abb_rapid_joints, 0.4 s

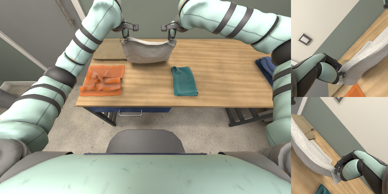R joints 86 54 -66 101 81 -92 96, 583 -127 1076, 10 0 -99, 99 0 10, 0, tips 14 38 102, 19 50 105, 4 49 104. L joints 66 29 -30 98 71 -123 90, 584 96 1077, 10 0 -99, -99 1 -10, 0, tips 15 -36 103, 19 -50 105, 6 -46 104. Torso joints 272. Base. Head 0 57. Camera 111 0 1380, 46 0 -89, 0 -100 0
T_ROB_R: MoveAbsJ [86.0,53.5,-65.6,101.1,81.3,-91.8,95.9], vmax, fine, tool0;
T_ROB_R: g_MoveTo 0.0;
T_ROB_R: Set_thumb [13.8,38.3,102.0];
T_ROB_R: Set_index [19.0,49.8,104.7];
T_ROB_R: Set_middle [4.2,49.0,104.3];
T_ROB_L: MoveAbsJ [65.9,29.1,-30.4,97.8,71.0,-122.5,89.7], vmax, fine, tool0;
T_ROB_L: g_MoveTo 0.0;
T_ROB_L: Set_thumb [15.4,-36.2,102.9];
T_ROB_L: Set_index [18.7,-49.8,105.5];
T_ROB_L: Set_middle [5.8,-46.5,104.0];
Set_torso [272.3];
Set_base [0.0,0.0,0.0];
Set_head [0.0,57.3];

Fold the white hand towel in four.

T_ROB_R: MoveAbsJ [92.3,56.4,-63.9,103.5,90.9,-97.9,97.8], vmax, fine, tool0;
T_ROB_R: Set_thumb [18.6,67.8,82.6];
T_ROB_R: Set_index [15.8,25.2,91.7];
T_ROB_R: Set_middle [4.2,37.7,98.6];
T_ROB_L: MoveAbsJ [72.0,30.5,-28.3,100.0,83.8,-134.7,98.6], vmax, fine, tool0;
T_ROB_L: Set_thumb [18.2,-68.6,81.4];
T_ROB_L: Set_index [16.1,-24.4,91.9];
T_ROB_L: Set_middle [4.2,-36.4,98.4];
Set_base [-0.1,0.1,0.0];
Set_head [-0.1,57.2];
